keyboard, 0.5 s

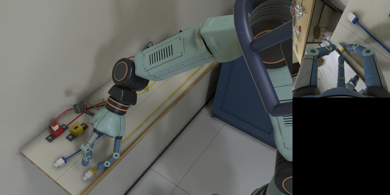R -142 688 458, -42 74 -52, 46 67 59, 33, tips 0 -25 146, 21 12 146, -21 12 147. Base. Camera 728, 0 70 71, 100 0 0

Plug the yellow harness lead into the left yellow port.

> d1 f28 s4 i3 l3 x7 thumb 0 0 1 index 1 1 1 middle -1 1 1
